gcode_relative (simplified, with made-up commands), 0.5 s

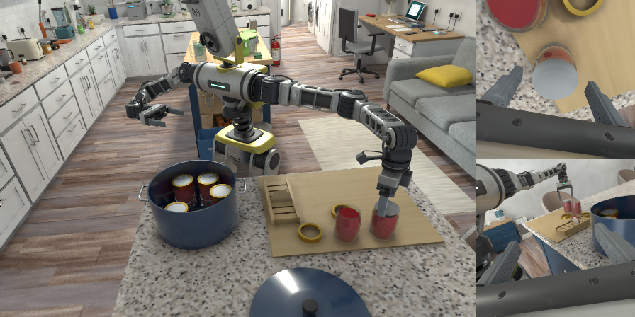R 298 -91 1130, -16 99 0, 99 16 1, 104. L 229 724 1039, 0 0 -100, -100 -6 0, 88. Base. Camera 1036 888 1664, -64 -56 -53, -63 78 -7

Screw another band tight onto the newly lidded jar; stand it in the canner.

T2 G91 G1 X-6.5 Y-71.1 Z7.1 A0.2 B0.0 C-13.9 S90.8
